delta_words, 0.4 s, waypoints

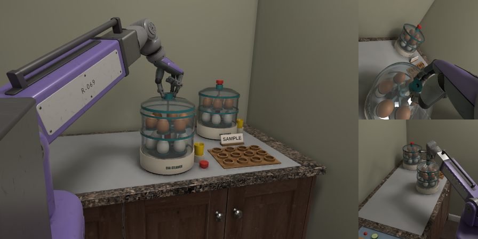R -34 172 935, 0 100 -1, 80 1 60, 25, tips 15 26 121, 24 67 123, 6 67 123, -8 29 65, -17 31 57. Base. Camera 440, 1 27 96, 100 -3 0

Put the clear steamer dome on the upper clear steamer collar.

R down 10 away 1 close 15t502516495i499492498m499493498r500500499l501500501
